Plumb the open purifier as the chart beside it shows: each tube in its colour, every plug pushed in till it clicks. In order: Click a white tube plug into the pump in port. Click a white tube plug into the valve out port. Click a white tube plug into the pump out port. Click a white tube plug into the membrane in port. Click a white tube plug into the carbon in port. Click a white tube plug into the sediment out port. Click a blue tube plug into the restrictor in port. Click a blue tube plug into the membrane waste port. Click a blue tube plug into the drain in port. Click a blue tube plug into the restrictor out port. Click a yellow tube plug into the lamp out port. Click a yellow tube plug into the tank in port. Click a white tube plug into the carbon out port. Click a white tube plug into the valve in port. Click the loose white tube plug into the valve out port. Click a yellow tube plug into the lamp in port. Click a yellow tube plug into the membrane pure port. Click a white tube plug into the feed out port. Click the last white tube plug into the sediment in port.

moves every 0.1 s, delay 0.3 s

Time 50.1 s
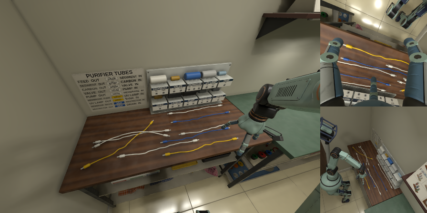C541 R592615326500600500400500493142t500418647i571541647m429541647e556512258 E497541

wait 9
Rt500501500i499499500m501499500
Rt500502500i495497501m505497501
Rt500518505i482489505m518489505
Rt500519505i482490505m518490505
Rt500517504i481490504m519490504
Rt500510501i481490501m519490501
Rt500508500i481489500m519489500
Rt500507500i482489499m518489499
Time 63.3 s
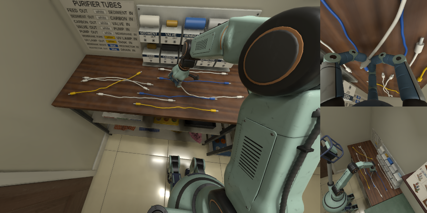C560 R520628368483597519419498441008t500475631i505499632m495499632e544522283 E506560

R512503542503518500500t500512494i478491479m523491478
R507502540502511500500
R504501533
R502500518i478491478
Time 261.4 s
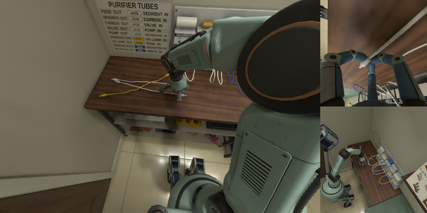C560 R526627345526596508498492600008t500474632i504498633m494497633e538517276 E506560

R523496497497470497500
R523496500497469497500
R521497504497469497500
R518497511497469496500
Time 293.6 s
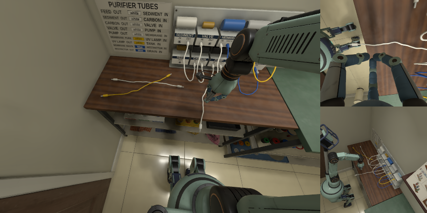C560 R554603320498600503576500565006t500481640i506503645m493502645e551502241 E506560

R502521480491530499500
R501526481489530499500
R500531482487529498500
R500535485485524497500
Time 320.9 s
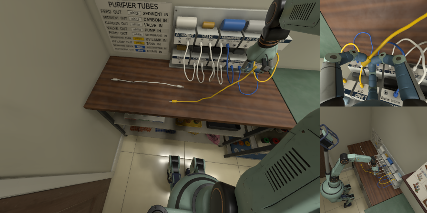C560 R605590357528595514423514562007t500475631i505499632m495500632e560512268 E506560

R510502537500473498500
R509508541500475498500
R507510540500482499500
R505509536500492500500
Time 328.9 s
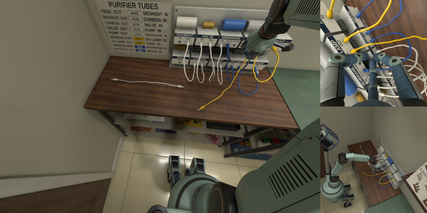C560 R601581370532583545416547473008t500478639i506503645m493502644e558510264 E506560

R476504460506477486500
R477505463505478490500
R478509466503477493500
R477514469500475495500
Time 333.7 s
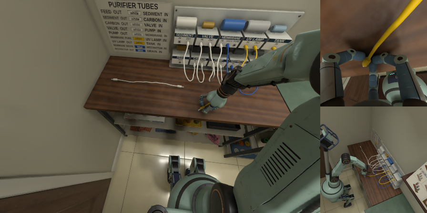C560 R561639325477597494544505411012t500471633i506502634m494501633e559514272 E506560

Rt500501499m502501500
Rt500499500i493498495m507499496
Rt500508497i484493486m515494487
Rt500514493i478489477m522490478
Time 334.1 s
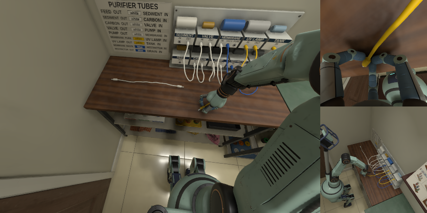C560 R560639325477597494544505411011t500471633i506501633m494501633e559514272 E506560

Rt500514493i477490477m522491478
Rt500509496i481494483m519493484
Rt500506498i483496487m517495487
hold
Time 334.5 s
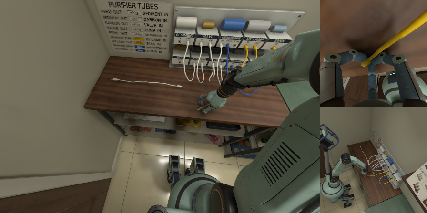C560 R560639325477597494544505411008t500475631i505498631m495499631e559514272 E506560

Rt500506497
Ri483495486
R500498500500501500500
R500485501500504501500
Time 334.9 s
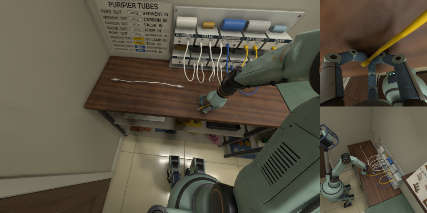C560 R560639325477597494544505411008t500475632i505498631m494499631e559514272 E506560

R499470503499508501500
R499461507498516502500
R499459510498523504500t500508496i482495485m518494485
R499458513498528505500t500509495i481494482m520493483
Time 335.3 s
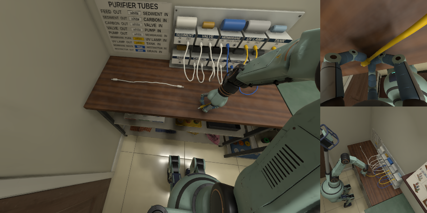C560 R560635326476597495541505409008t500474632i505498631m494499631e559513270 E506560

R500457515497531505500t500511494i479493480m522492480
R501456518497531504500t500509495i481494482m520493483
R502456521497531504500t500511494i479493480m522492480
R504454523497531505500i478492479m523492479
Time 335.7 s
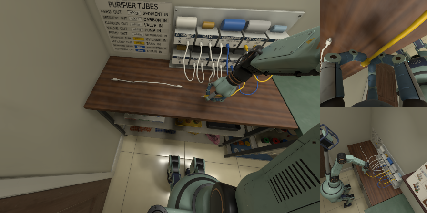C560 R560616331470595501505503400008t500475631i505498631m494499631e557509262 E506560

R507454526497531505500
R512459526497531505500
R517467525497531505500
R525479522498531505500
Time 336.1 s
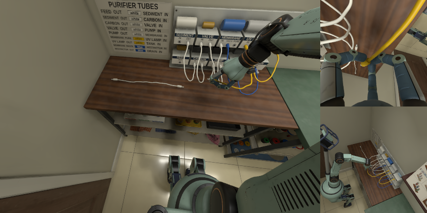C560 R561597340468594512460497408008t500475631i504497631m494498631e556506256 E506560

R532489520498531504500
R539497518498531504500
R541502518498531504500
R541507524498530504500
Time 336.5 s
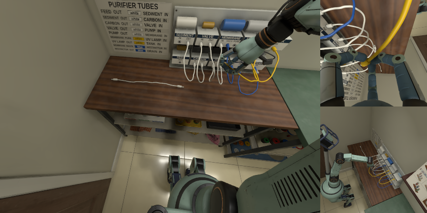C560 R570584351469592522423490437008t500475631i504497631m494498631e557507258 E506560

R538509532498526504500
R529511541498519502500
R519512545499512501500t500511494
R512512546500508500500
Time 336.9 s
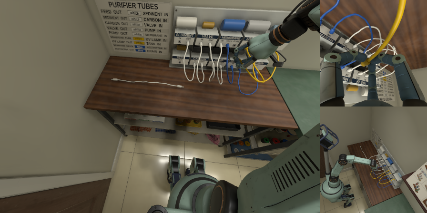C560 R587585361476592531404483476008t500475631i504497631m494498631e562510264 E506560

R508511542501505500500
R505509537
R504507531501501500500
R502503518
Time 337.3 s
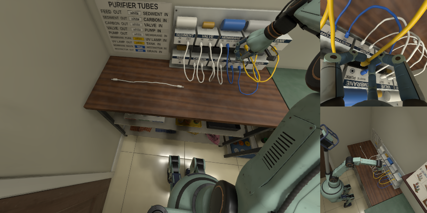C560 R595590380480592533402480494008t500475631i504497631m494498631e570521279 E506560

R500501506t500510495i480493481m521493482
Rt500508496i481494484m519494484
Rt500506497i484496486m517495487
hold
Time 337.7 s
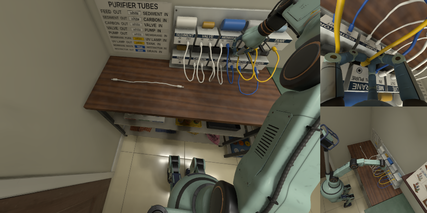C560 R596593390480592533402480496008t500475631i504497631m494498631e574532289 E506560

hold
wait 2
R501499501
R501497502
R500496503
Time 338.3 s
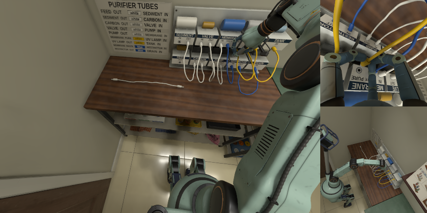C560 R596593390480592534402480495008t500475631i504498631m494499631e574531289 E506560

R500496504
R500495504
R500495503
R499497504500499500500
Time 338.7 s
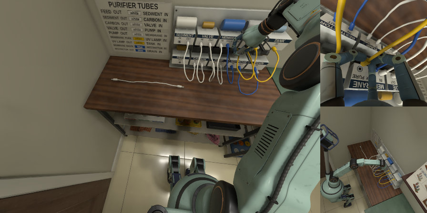C560 R596592391480592534402480495008t500475631i504498631m494499631e574532290 E506560

R499500505
R499502505
R499502505
R499501505
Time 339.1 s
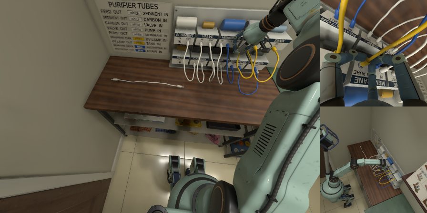C560 R596590393480592534402480495008t500475631i504498631m494499631e575534292 E506560

R500500506
R500500506t500507496i482495485m518494485
Rt500509495i480494482m520493483
R500501501t500511494i479493479m521492480
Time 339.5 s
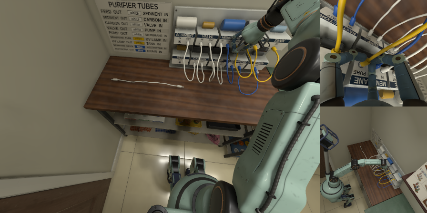C560 R596591395480592534402480495008t500475631i505498631m494499631e575536294 E506560

R500501501i478492478m522491479
Rt500511494
hold
hold
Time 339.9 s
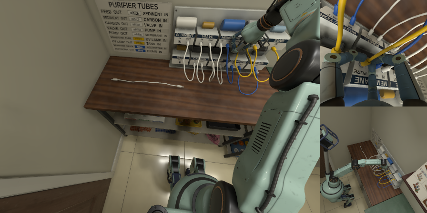C560 R596590396480592534402480495008t500475631i505498631m495499631e576537294 E506560

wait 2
R499500502
R498501503502499500500
R498503503503497499500
R497504504504497499500
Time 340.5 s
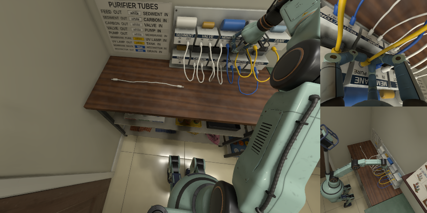C560 R596590396480592534402480495008t500475631i505498631m495499631e576537294 E506560

R497504505504497500500
R498503505505496499500
R498501505506495498500
R498500505508494498500
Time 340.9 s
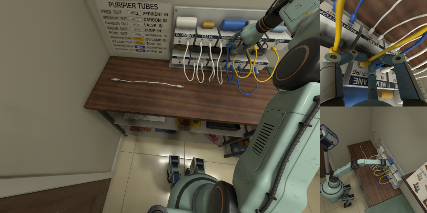C560 R595591396479590538402481491008t500475630i505497631m495499631e575535293 E506560

R498501507509493498500t500511495
R498500509
R498500510
R497500511
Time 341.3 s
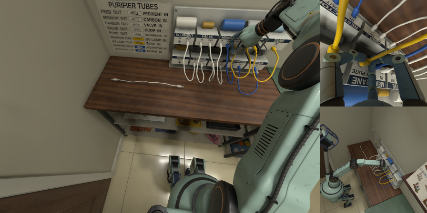C560 R595592398478587545403485483008t500475630i505497631m495498631e574532291 E506560

R497500511
R497499510i478492479
hold
R497500507
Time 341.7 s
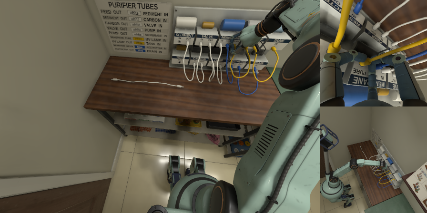C560 R595592399478586547403486481008t500475630i505498631m495499631e574532291 E506560

R496500505
R496500503
hold
hold
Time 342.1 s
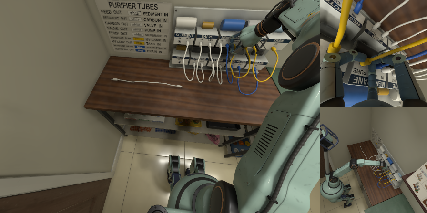C560 R595592399478585547403486481008t500475630i505498631m495499631e574532291 E506560

hold
Rt500499509i490500501m510499500
Rt500501510
Rt500504509i491500501m509499500
Rt500506505i493501501m507501501
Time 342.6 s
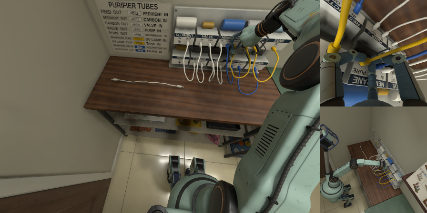C560 R595592399478585547403486481008t500475630i505497631m495498631e574532290 E506560

Rt500505501i494502502m511501500
R499500501t500500497i495502502m512504499
Rt500489499i496502503m514506499
Rt500489498i495502501m504504502
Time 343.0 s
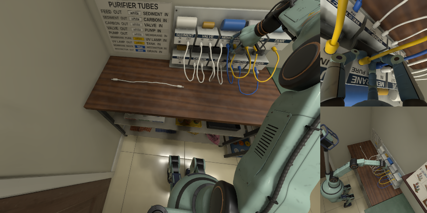C560 R595592399478585547403486480009t500475642i507499639m496499638e574532290 E506560

Rt500484500m499504504
Rt500489504m495506505
Rt500495506m493508505
Rt500507506m492511505
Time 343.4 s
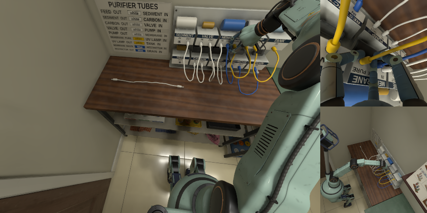C560 R595592399478585547403486480013t500468641i511502646m499500642e574532290 E506560

Rt500507505m493513504
Rt500508505m495513503
R498495497t500504503m497514502
R499485488t500498499m499513501
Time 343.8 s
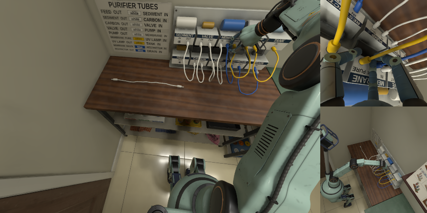C560 R595591399478585547403486480018t500462646i508504646m495501645e574532290 E506560

R499478478t500494496m503511500
R499476470t500494497m506505499
R494479465502504503500t500495497m504494498
R486481462505509507500t500498499m502490498
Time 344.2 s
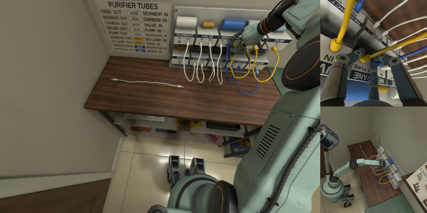C560 R595589397478585547403486480016t500469650i506503645m493507645e574530288 E506560

R474485465510515510500m500490499
R463490470514520513500
R456494474515523514500
R453496474514525513500
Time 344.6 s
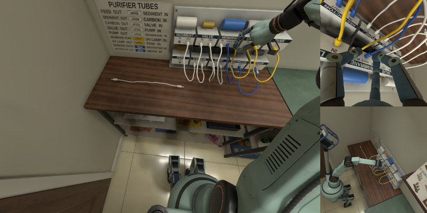C560 R592580383477582552403482485020t500462646i505501644m496510645e568517273 E506560

R453497473512525512500
R452496473511524512500
R451498474507523512500
R448502476502523512500
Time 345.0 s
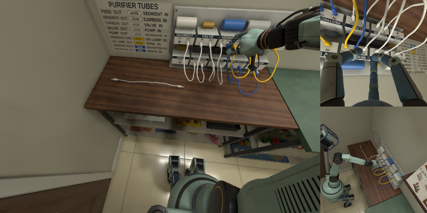C560 R575575372484564575408464512019t500462646i505501644m493505646e554504250 E506560

R448506486498523512500
R449512498493521511500
R450517507488520511500
R451519511485521510500
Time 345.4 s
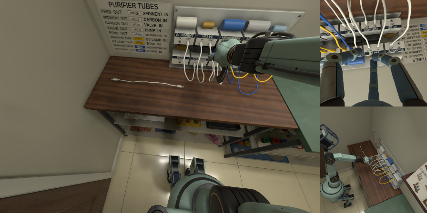C560 R554574360503554584425446538019t500462646i505501644m493504646e551501230 E506560

R452519511482522509500
R454518511481522509500
R458518511480521509500
R463520511480520509500
